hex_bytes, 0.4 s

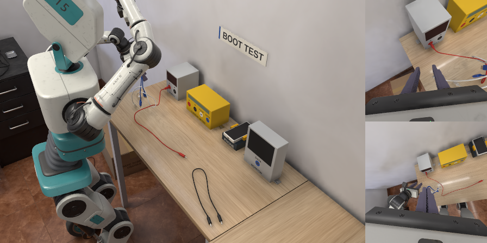R -179 679 1407, 19 91 38, 19 34 -92, 2. L -201 1000 1586, 42 90 9, 20 0 -98, 42. Base. Camera 1109, 0 63 77, 100 0 0

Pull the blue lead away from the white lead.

800800800800800800FF374D99D7E762B7CBB36AC9800800800
